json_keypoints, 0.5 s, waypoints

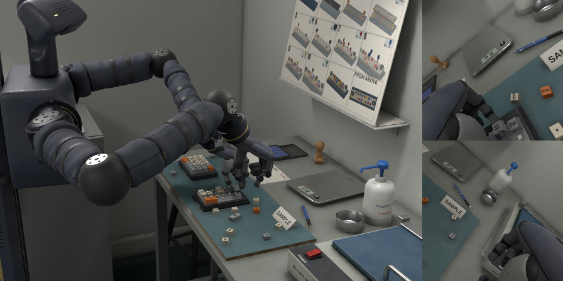R 506 -344 222, -8 -2 -100, 97 21 -9, 12, tips 15 28 124, 15 66 126, 6 43 74, -10 40 66, -21 39 60. L 565 -24 59, 2 -2 -100, -99 -15 -1, 6, tips 15 -31 124, 16 -60 125, 6 -43 72, -10 -40 65, -22 -39 58. Base. Camera 143 -1485 793, 21 91 -36, 97 -23 1
{"right": {"points": [516.4, -342.1, 341.8, 490.8, -347.3, 223.6, 521.5, -340.5, 220.9], "thumb": [15.4, 28.0, 124.4], "index": [14.8, 65.7, 125.6], "middle": [6.2, 43.4, 74.3], "ring": [-9.7, 40.4, 66.4], "little": [-20.9, 39.4, 59.9]}, "left": {"points": [563.0, -21.4, 179.1, 552.4, -25.4, 59.0, 577.7, -21.7, 59.3], "thumb": [15.4, -31.1, 124.2], "index": [15.6, -60.3, 125.1], "middle": [6.2, -43.2, 72.5], "ring": [-10.0, -40.0, 64.9], "little": [-21.6, -39.1, 58.3]}, "base": [0.0, 0.0, 0.000]}

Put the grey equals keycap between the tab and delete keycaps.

{"right": {"points": [516.1, -341.9, 342.1, 490.9, -347.0, 223.9, 520.9, -340.4, 221.2], "thumb": [15.3, 28.3, 124.5], "index": [14.5, 65.5, 125.5], "middle": [6.1, 43.5, 74.6], "ring": [-9.8, 40.4, 66.6], "little": [-20.7, 39.4, 60.0]}, "left": {"points": [564.5, -26.8, 173.6, 552.2, -26.4, 53.7, 575.9, -22.9, 53.7], "thumb": [15.8, -33.1, 123.7], "index": [15.5, -59.9, 125.7], "middle": [6.1, -43.5, 72.8], "ring": [-10.2, -40.3, 65.0], "little": [-21.3, -39.1, 58.9]}}
